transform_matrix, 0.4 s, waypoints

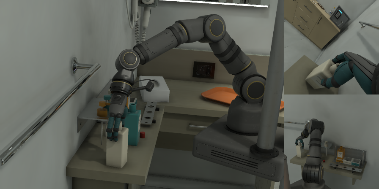R 276 488 97, 0 0 -100, -28 96 0, 44, tips 13 10 105, 17 67 105, 3 67 105. Base. Camera -360 1397 571, 50 -81 -30, -84 -54 5
matrix: -0.959 -0.282 -0.005 0.276 -0.282 0.959 -0.004 0.488 0.006 -0.003 -1.000 0.097; gripper: 0.044; thumb: 0.013 0.010 0.105; index: 0.017 0.067 0.105; middle: 0.003 0.067 0.105
base: 0.000 0.000 0.000

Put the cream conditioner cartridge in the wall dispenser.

matrix: -0.962 -0.274 -0.004 0.274 -0.274 0.962 -0.006 0.486 0.006 -0.004 -1.000 0.106; gripper: 0.029; thumb: 0.015 0.045 0.095; index: 0.017 0.044 0.099; middle: 0.003 0.054 0.102
